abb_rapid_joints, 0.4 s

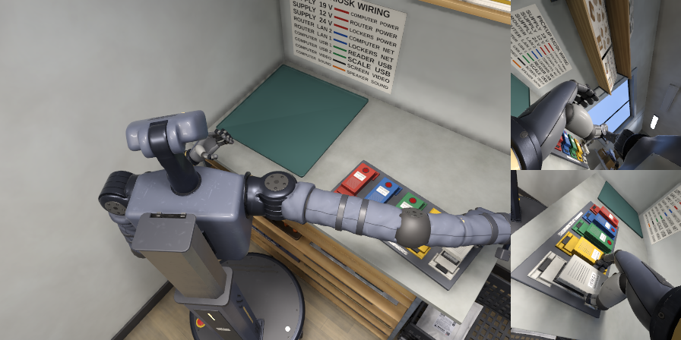R joints 80 109 -109 34 146 -101 -128, 82 -758 76, 1 0 -100, 66 75 1, 51, tips 15 15 124, 24 81 125, 6 81 125, -10 43 56, -22 42 51. L joints -6 12 -22 137 110 -45 19, 268 -24 281, -52 -77 38, -85 41 -34, 52, tips 15 -14 124, 21 -80 125, 4 -80 125, -12 -81 122, -27 -83 109. Torso joints 618. Base. Camera -436 -342 1154, 57 18 -80, 10 -98 -15
T_ROB_R: MoveAbsJ [79.6,109.0,-108.6,33.6,145.6,-100.8,-127.9], vmax, fine, tool0;
T_ROB_R: g_MoveTo 51.2;
T_ROB_R: Set_thumb [15.4,14.5,124.4];
T_ROB_R: Set_index [23.8,80.7,125.4];
T_ROB_R: Set_middle [6.1,80.8,125.0];
T_ROB_R: Set_ring [-10.4,42.7,56.0];
T_ROB_R: Set_little [-21.8,41.6,50.7];
T_ROB_L: MoveAbsJ [-6.5,12.2,-21.7,136.9,110.5,-45.0,18.7], vmax, fine, tool0;
T_ROB_L: g_MoveTo 51.9;
T_ROB_L: Set_thumb [15.1,-13.5,124.1];
T_ROB_L: Set_index [21.0,-80.5,125.4];
T_ROB_L: Set_middle [4.0,-80.3,125.1];
T_ROB_L: Set_ring [-12.5,-80.8,121.6];
T_ROB_L: Set_little [-27.4,-82.7,109.1];
Set_torso [618.4];
Set_base [0.0,0.0,0.0];

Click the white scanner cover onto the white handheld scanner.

T_ROB_R: MoveAbsJ [80.3,108.7,-109.9,32.8,145.3,-101.0,-129.0], vmax, fine, tool0;
T_ROB_R: g_MoveTo 36.6;
T_ROB_R: Set_thumb [19.9,59.8,108.3];
T_ROB_R: Set_index [21.5,53.5,119.3];
T_ROB_R: Set_middle [5.5,57.7,118.0];
T_ROB_R: Set_ring [-10.2,42.6,56.0];
T_ROB_R: Set_little [-21.2,41.1,51.5];
T_ROB_L: MoveAbsJ [-6.5,12.2,-21.6,136.9,110.5,-45.0,18.7], vmax, fine, tool0;
T_ROB_L: Set_thumb [15.2,-12.8,124.0];
T_ROB_L: Set_index [21.0,-80.4,125.0];
T_ROB_L: Set_middle [4.0,-80.2,124.8];
T_ROB_L: Set_ring [-12.5,-80.5,121.6];
T_ROB_L: Set_little [-28.0,-83.5,109.7];
